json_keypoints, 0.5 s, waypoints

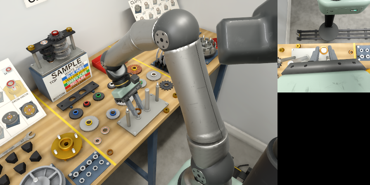R 387 -68 138, -50 -3 -87, -7 100 0, 30. Base. Camera -32 361 816, 49 -52 -70, -75 -66 -3
{"arm": {"points": [446.7, -64.0, 241.7, 388.6, -93.0, 137.8, 385.1, -43.4, 137.7]}, "base": [0.0, 0.0, 0.000]}

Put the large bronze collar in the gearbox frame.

{"arm": {"points": [490.3, -178.1, 270.7, 430.4, -197.9, 166.8, 430.3, -159.5, 166.7]}}
